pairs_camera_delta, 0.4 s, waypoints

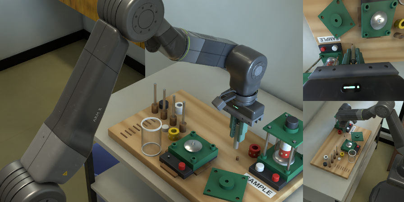R 233 92 1264, 0 81 59, -66 -45 60, 15. Base. Camera 946, 0 -80 -59

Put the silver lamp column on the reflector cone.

position x=-32 y=-10 z=-3 rotation rx=+0.1 ry=-37.2 rz=-27.6 grip=-15 | base forward=+0 left=+0 turn_left=+0.0
